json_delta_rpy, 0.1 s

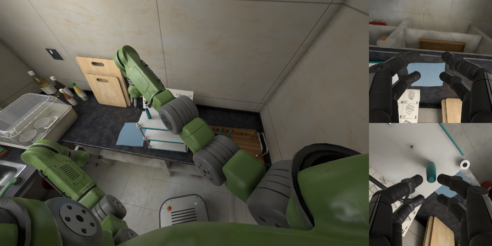R 603 131 408, -1 0 -100, -53 85 0, 21, tips 18 -18 147, 18 18 146, -18 18 147, -18 -18 147. L 398 434 247, 22 -6 -97, 26 96 0, 32, tips 18 24 146, 18 -24 147, -18 -24 146, -18 24 146. Base. Camera 106 -9 902, 57 -9 -81, -16 -99 0

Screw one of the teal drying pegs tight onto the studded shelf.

{"right": {"position": {"x": -2.7, "y": 2.8, "z": 0.1}, "rotation": {"roll": 0.2, "pitch": 0.4, "yaw": 11.8}}}
